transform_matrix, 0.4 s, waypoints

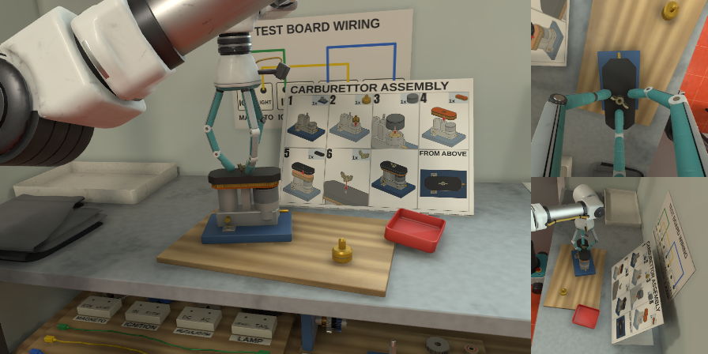R 422 -332 148, 0 0 -100, -92 39 0, 34, tips 0 -23 200, 20 11 199, -21 11 199. Base. Camera -323 -539 370, 93 21 -31, 20 -98 -6
matrix: -0.389 -0.921 0.000 0.422 -0.921 0.389 0.004 -0.332 -0.004 0.002 -1.000 0.148; gripper: 0.034; thumb: 0.000 -0.023 0.200; index: 0.020 0.011 0.199; middle: -0.021 0.011 0.199
base: 0.000 0.000 0.000

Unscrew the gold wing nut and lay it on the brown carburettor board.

matrix: -1.000 -0.015 -0.006 0.422 -0.015 1.000 0.001 -0.333 0.006 0.001 -1.000 0.148; gripper: 0.030; thumb: 0.000 -0.020 0.200; index: 0.018 0.010 0.199; middle: -0.019 0.010 0.199
